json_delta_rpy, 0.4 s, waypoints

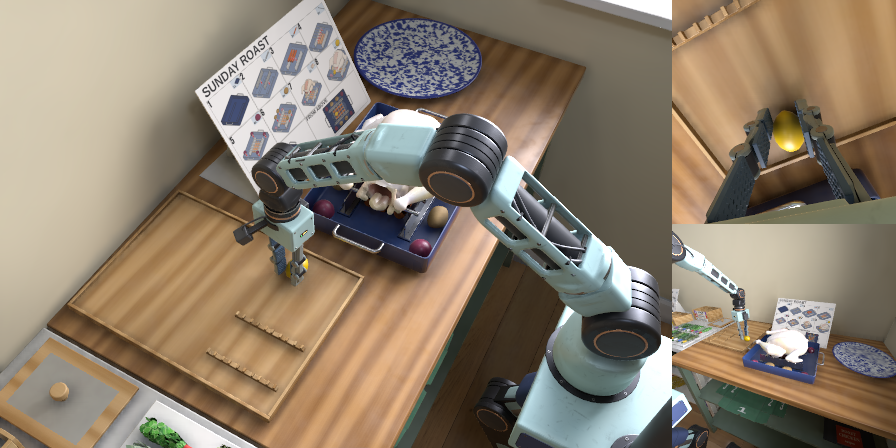R 589 46 48, 0 0 -100, 98 -19 0, 30. Base. Camera 124 677 1148, 31 -55 -78, -87 -49 0

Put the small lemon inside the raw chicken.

{"arm": {"position": {"x": -0.4, "y": -1.4, "z": 17.0}, "rotation": {"roll": 0.4, "pitch": 0.2, "yaw": 0.5}, "grip": 0.20}, "base": {"forward": 0.0, "left": -0.1, "turn_left": 0.0}}
